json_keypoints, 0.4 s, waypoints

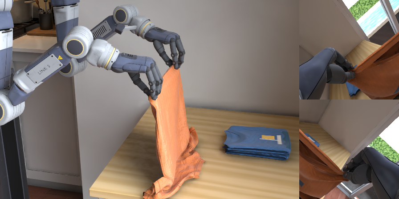R 504 -156 302, 39 10 -91, 88 23 41, 0, tips 16 38 126, 23 50 126, 4 48 125, -13 47 122, -27 49 109. L 504 103 302, 39 -11 -91, -88 23 -41, 0, tips 16 -39 126, 22 -53 127, 5 -52 126, -13 -47 122, -28 -49 109. Base. Camera 789 -1219 707, -25 90 -36, 96 26 -1
{"right": {"points": [457.0, -168.8, 411.2, 495.3, -158.6, 297.5, 513.0, -153.9, 305.6], "thumb": [15.7, 38.3, 125.5], "index": [22.6, 50.3, 125.7], "middle": [3.8, 47.7, 125.0], "ring": [-12.5, 46.8, 122.0], "little": [-27.2, 48.9, 109.4]}, "left": {"points": [457.0, 115.9, 411.7, 495.4, 105.3, 298.1, 513.0, 100.6, 306.2], "thumb": [15.9, -39.0, 125.8], "index": [22.1, -53.4, 126.6], "middle": [4.8, -52.4, 125.6], "ring": [-12.6, -46.5, 121.9], "little": [-27.5, -48.8, 109.3]}, "base": [0.0, 0.0, 0.000]}

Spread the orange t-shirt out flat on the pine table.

{"right": {"points": [455.4, -172.3, 476.4, 507.0, -158.4, 368.5, 523.6, -154.1, 378.8], "thumb": [19.0, 73.0, 108.9], "index": [18.4, 30.9, 116.9], "middle": [4.7, 40.8, 121.1], "little": [-27.1, 48.8, 109.4]}, "left": {"points": [455.6, 119.3, 476.6, 507.3, 104.9, 368.8, 523.8, 100.5, 379.2], "thumb": [19.2, -74.0, 109.2], "index": [18.9, -31.9, 116.7], "middle": [5.0, -43.6, 120.9], "ring": [-12.6, -46.4, 121.8], "little": [-27.6, -48.7, 109.3]}, "base": [0.0, 0.1, 0.000]}
